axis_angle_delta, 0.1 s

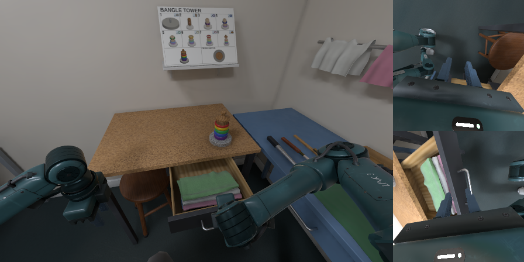R 322 -158 817, 45 -19 -87, -89 1 -46, 32. L 376 204 865, 0 2 -100, 100 0 0, 32. Base. Head -12 35. Camera 116 -18 1304, 80 -17 -57, -21 -98 0

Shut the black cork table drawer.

right position: -1.3 1.0 -1.9; rotation: -0.27 -0.94 -0.21 7.2
left position: 0.0 0.0 0.0; rotation: -0.19 0.91 0.37 0.1
base: 0.0 0.0 0.0
head: 0.0 0.1
